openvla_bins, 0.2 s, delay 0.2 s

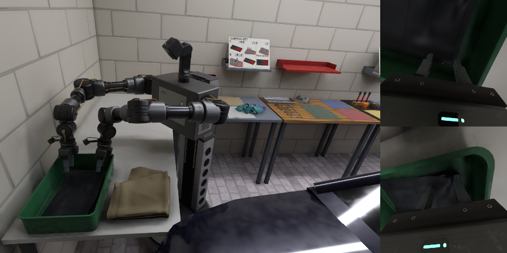R -618 207 1136, -10 95 29, -13 -30 94, 50. L -471 210 1158, -28 92 27, -13 -31 94, 50. Base. Camera 1626, 7 -88 -46

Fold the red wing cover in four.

128 125 128 128 128 128 116 128 125 128 128 128 128 116 128 128 128
